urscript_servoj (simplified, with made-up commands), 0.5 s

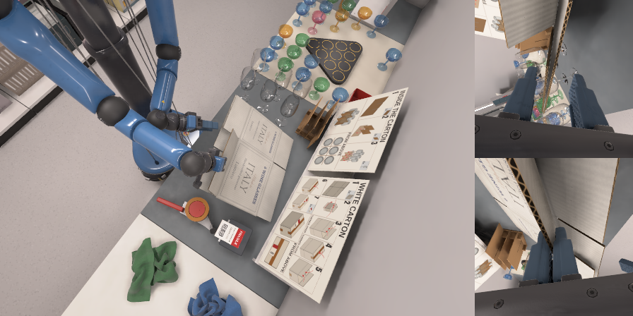R joints -16 37 63 30 -90 -103, 619 61 260, -1 52 -85, -85 -45 -27, 7. L joints -41 7 91 -62 -104 162, 476 124 250, 44 76 -48, -48 -25 -84, 40. Torso joints 821. Base. Camera 828 -118 1105, -20 26 -94, 64 76 7
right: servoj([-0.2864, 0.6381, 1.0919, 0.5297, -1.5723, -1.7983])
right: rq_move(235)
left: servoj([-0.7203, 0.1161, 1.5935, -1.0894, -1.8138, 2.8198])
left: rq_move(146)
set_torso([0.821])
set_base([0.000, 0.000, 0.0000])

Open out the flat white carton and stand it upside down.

right: servoj([-0.2881, 0.6367, 1.0971, 0.5282, -1.5763, -1.7966])
right: rq_move(254)
left: servoj([-0.6364, 0.2263, 1.3706, -1.0712, -1.7301, 2.9058])
left: rq_move(162)
set_base([0.000, 0.000, -0.0005])
